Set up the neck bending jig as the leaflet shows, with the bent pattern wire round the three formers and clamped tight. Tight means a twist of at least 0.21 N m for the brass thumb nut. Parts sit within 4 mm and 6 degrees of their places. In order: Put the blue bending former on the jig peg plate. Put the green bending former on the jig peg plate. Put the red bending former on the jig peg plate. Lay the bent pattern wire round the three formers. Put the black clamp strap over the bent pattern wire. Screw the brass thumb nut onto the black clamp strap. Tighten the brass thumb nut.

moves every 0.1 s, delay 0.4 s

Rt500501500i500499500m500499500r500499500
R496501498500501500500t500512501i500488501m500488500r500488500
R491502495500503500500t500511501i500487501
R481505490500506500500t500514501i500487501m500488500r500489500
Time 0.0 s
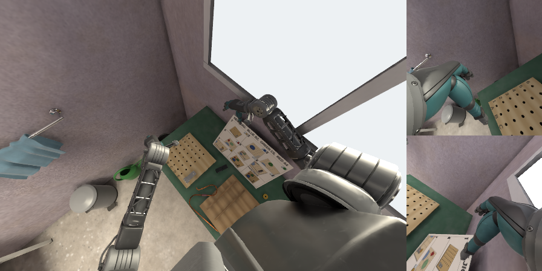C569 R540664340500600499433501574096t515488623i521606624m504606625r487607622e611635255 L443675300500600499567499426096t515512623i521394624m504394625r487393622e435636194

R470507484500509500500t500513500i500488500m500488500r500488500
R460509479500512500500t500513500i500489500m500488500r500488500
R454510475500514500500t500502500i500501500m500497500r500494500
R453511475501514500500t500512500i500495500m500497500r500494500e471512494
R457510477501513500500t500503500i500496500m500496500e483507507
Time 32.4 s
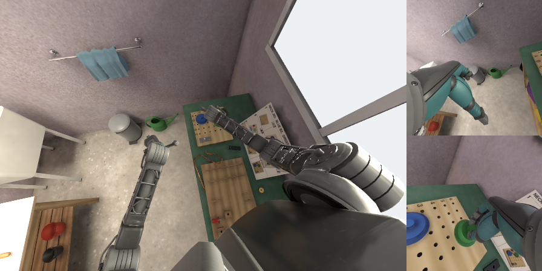C569 R529709363500600496573502568013t515530624i524558625m507559625r490543556e574642286 L443675300500600499567499426096t515512623i521394624m504394625r487393622e435636194

R500519499
R500510499
R500504500
Ri498492497
hold
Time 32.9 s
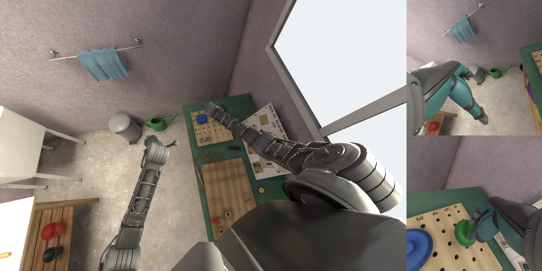C569 R529721372500600499574500567013t515530624i524558625m507559625r490543556e566641291 L443675300500600499567499426096t515512623i521394624m504394625r487393622e435636194

hold
hold
hold
hold
hold
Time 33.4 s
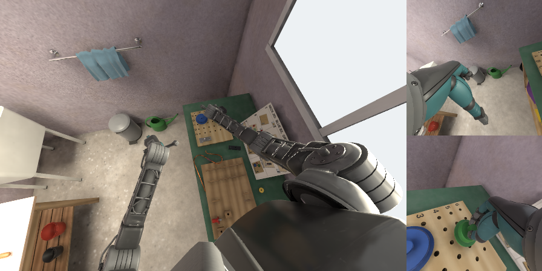C569 R529722372500600500574500567014t515530624i523558625m507559625r490543556e565641291 L443675300500600499567499426096t515512623i521394624m504394625r487393622e435636194

R500501501499500498500
R500503501498500497500
R498503502498500496500
R499504501498500497500
R499504500
R500505500
R500505500
R500505500
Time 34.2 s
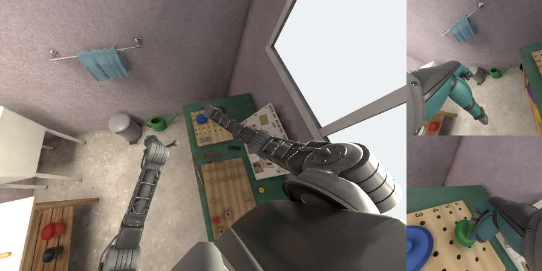C569 R528723372505600497574499567014t515530624i523558625m507559625r490543556e562640293 L443675300500600499567499426096t515512623i521394624m504394625r487393622e435636194

R500505500
R500505500
R500505500
R500505500
R500505500
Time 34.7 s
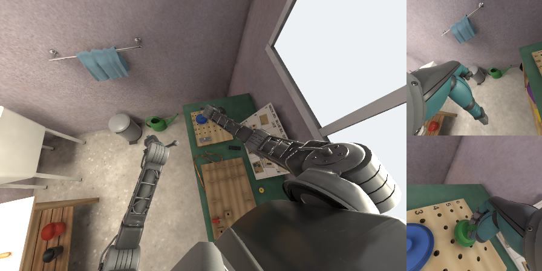C569 R529726372505600497574499567014t515530624i523558625m507559625r490543556e560639293 L443675300500600499567499426096t515512623i521394624m504394625r487393622e435636194

R499505500
R500504500
R500500500
hold
hold
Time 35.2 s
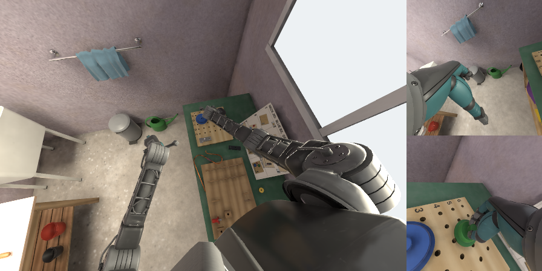C569 R528729372505600497574499567014t515530624i523558625m507559625r490543556e558639294 L443675300500600499567499426096t515512623i521394624m504394625r487393622e435636194

R500500500
hold
Rt501519493i499492497
Rt501519494
Rt500509498i500496499m499496498
Rt500499500i499500500m500501500
Rt500497500i499503500m500502500
R500500500t500496500i500504500m501504500
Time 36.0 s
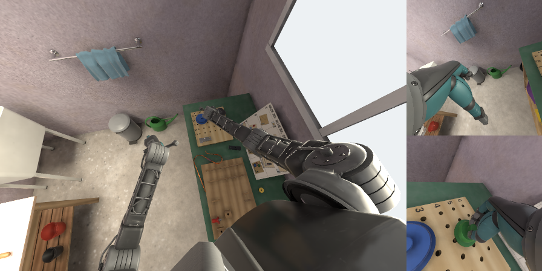C569 R528729373505600497574499567013t515530624i523558625m507559625r490543556e558639294 L443675300500600499567499426096t515512623i521394624m504394625r487393622e435636194

Rt500489500i500514500m500513500r500499503
Rt500485500i500520500m500518500r500499505
Rt500490500i500515500m500514500r500499505
Rr500499506
Rm500501500r500499505
hold
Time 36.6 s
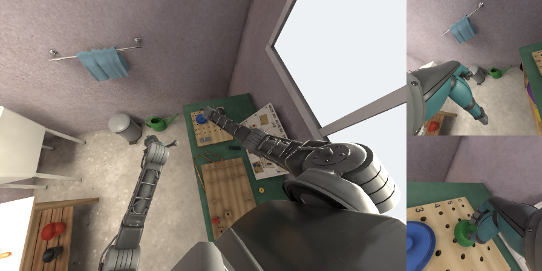C569 R528729373505600497574499567038t515519624i523572626m507572625r490542559e558639294 L443675300500600499567499426096t515512623i521394624m504394625r487393622e435636194

R500497500
R500493500r500500501
R500486500
R500479500
R500475500
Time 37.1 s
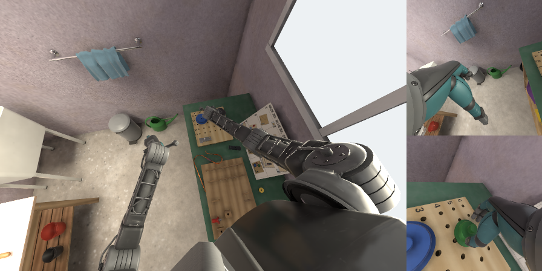C569 R528729373505600497574499567049t515515624i523579625m507579625r490540565e558639294 L443675300500600499567499426096t515512623i521394624m504394625r487393622e435636194

R501477501
R500485501
R500493500
hold
hold
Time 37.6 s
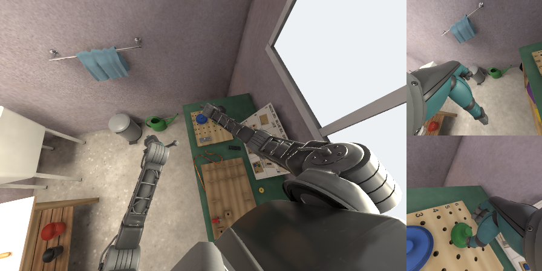C569 R528719372505600497574499567049t515515624i523579625m507579625r490541566e564640292 L443675300500600499567499426096t515512623i521394624m504394625r487393622e435636194

hold
B498501502
B492505507
B483510515
B474515523
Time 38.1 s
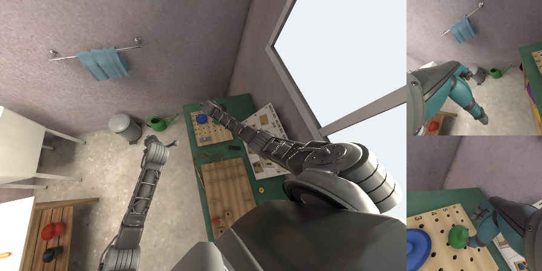C569 R528716373505600496574499567049t515515624i523579625m507579625r490541566e565640292 L443675300500600499567499426096t515512623i521394624m504394625r487393622e435636194

B466520530
B459525536
B453530541
B449536545
B446540549
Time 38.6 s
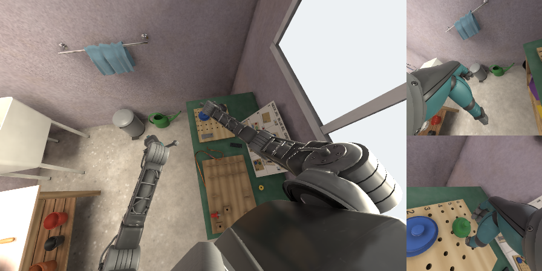C569 R528716373505600496574499567049t515515624i523579625m507579625r490541566e565640292 L443675300500600499567499426096t515512623i521394624m504394625r487393622e435636194

B445543552
B445546553
B447549553
B450550552
B455549550
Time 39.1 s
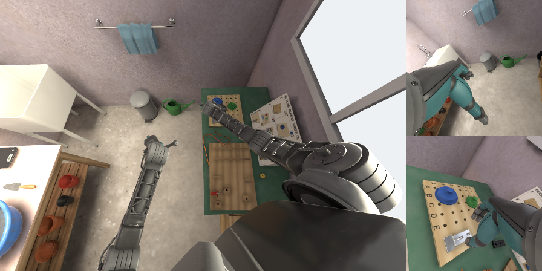C569 R528716373505600496574499567049t515515624i523579625m507579625r490541566e564640292 L443675300500600499567499426096t515512623i521394624m504394625r487393622e435636194

B460547546
B465544542
B471539536
B477533530
B483525523
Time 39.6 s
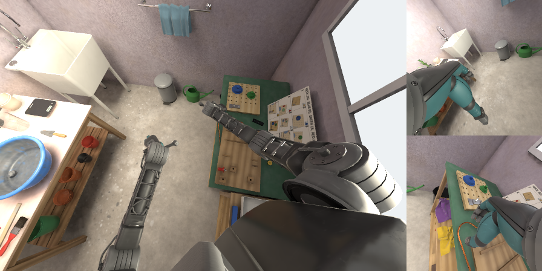C569 R528717372505600496574499567049t515515624i523579625m507579625r490541566e565640292 L443675300500600499567499426096t515512623i521394624m504394625r487393622e435636194

B488517517
B494509509
hold
hold
hold
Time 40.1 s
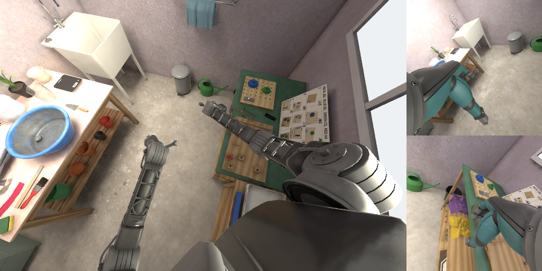C569 R528717372505600496574499567049t515515624i523579625m507579625r490541566e565640292 L442675300500600499567499426096t515512623i521394624m504394625r487393622e435636194

hold
hold
hold
hold
Rt500499500i500502500m499499500
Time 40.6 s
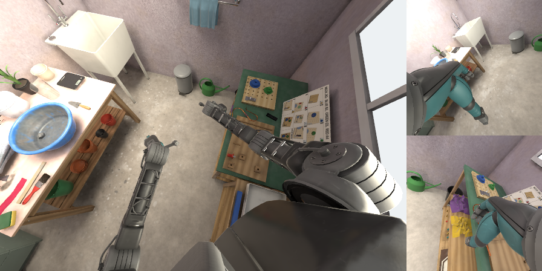C569 R528716373505600496574499567049t515515624i523579625m507579625r490541566e565640292 L443675300500600499567499426096t515512623i521394624m504394625r487393622e435636194

Rt500493501i498509501m499488495
Rt500483501i495518501m498471477
Rt500477499i494519499m500468459
Rt501481498i494517497m502481460
Rt500489498m502493473
Rm500499490
Rm500499495
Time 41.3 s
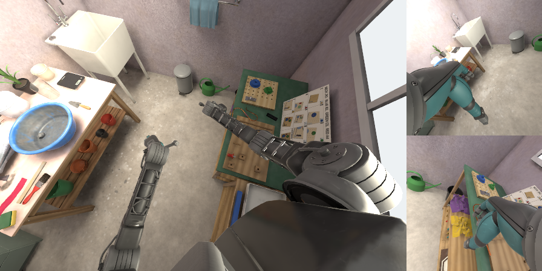C569 R528716373505600496574499567062t515495625i518598626m506546593r490541566e565640292 L443675300500600499567499426096t515512623i521394624m504394625r487393622e435636194

hold
Rt500501500i499498501
R501500497499499499500t500512501i499483501
R501500493499498498500t500516501i499487501
R502500484497497495500t500514500i500487500
R503500475495495493500t500512500i500489500
